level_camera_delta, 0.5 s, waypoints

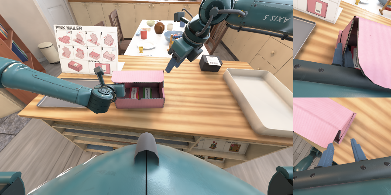R 102 235 373, -24 93 29, 74 -1 67, 43. L -147 354 400, -2 47 88, 100 -2 4, 2. Base. Head 0 48. Camera 1273, 0 74 67, 100 0 0

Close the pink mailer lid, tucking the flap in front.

R404516523481415463505 L499503500498500500498 B500500500
